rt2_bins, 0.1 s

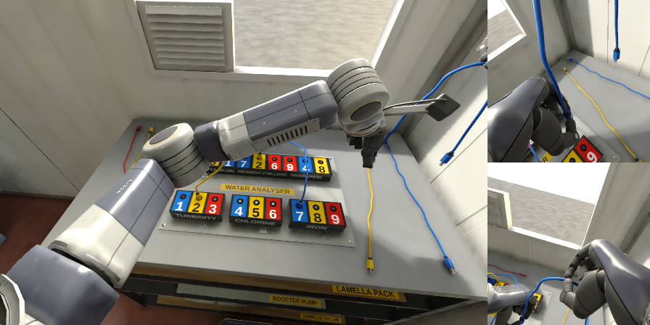R 485 -328 1241, 25 46 -85, 96 -5 26, 0, tips 17 35 107, 20 49 108, 7 44 66, -10 42 59, -21 41 54. L 471 -245 1034, -16 -28 -95, -90 43 2, 4, tips 18 -31 107, 18 -58 108, 6 -43 74, -10 -40 66, -21 -39 60. Base. Camera 113 5 1386, 68 6 -73, 9 -100 0

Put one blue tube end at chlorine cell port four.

0 128 128 128 128 128 128 255 128 128 128 128 128 128 128 128 128 128 128 128 128 128 128 128 128 128 128 128 128 254 128 127 127 128 129 127 128 128 128 128 128 128 128 128 128 128 128 128
